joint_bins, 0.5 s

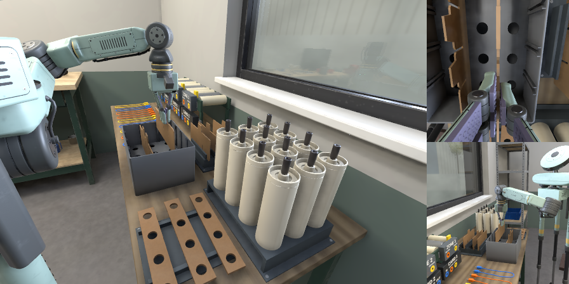R joints -46 105 69 118 66 101 64, 598 -112 169, -1 -1 -100, 63 -77 0, 2. Torso joints 605. Base. Camera -2 -407 403, 88 18 -44, 22 -97 5

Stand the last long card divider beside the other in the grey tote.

127 115 149 144 149 113 123 0 128 128 128 128
